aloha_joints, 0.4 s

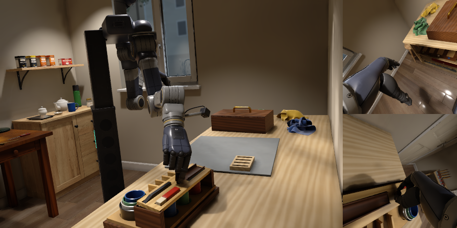R joints 91 40 6 59 -12 -65 -2, 14 -778 115, -16 8 -98, -12 -99 -6, 6, tips 15 33 124, 15 62 125, 7 45 62, -10 43 56, -22 42 51. L joints 39 7 6 141 19 -114 -18, 306 333 265, 0 0 -100, -97 -25 0, 96, tips 15 12 123, 21 -106 124, 4 -106 125, -13 -107 122, -28 -104 102. Torso joints 687. Base. Camera -220 -1501 432, 29 94 -18, 95 -31 -9
[0.674, 0.117, 0.113, 2.465, 0.330, -1.989, -0.312, 1.00, 0.015, 0.012, 0.123, 0.021, -0.106, 0.124, 0.004, -0.106, 0.125, -0.013, -0.107, 0.122, -0.028, -0.104, 0.102, 1.592, 0.699, 0.107, 1.025, -0.217, -1.134, -0.034, 0.06, 0.015, 0.033, 0.124, 0.015, 0.062, 0.125, 0.007, 0.045, 0.062, -0.010, 0.043, 0.056, -0.022, 0.042, 0.051, 0.687, 0.000, 0.000, 0.000]

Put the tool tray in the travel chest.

[0.673, 0.117, 0.112, 2.466, 0.329, -1.989, -0.312, 1.00, 0.015, 0.012, 0.123, 0.021, -0.106, 0.124, 0.004, -0.106, 0.125, -0.013, -0.107, 0.122, -0.028, -0.104, 0.102, 1.609, 0.627, 0.140, 1.098, -0.130, -1.055, -0.068, 0.00, 0.016, 0.049, 0.119, 0.018, 0.045, 0.119, 0.007, 0.045, 0.062, -0.011, 0.043, 0.056, -0.022, 0.042, 0.051, 0.687, 0.000, 0.000, 0.000]
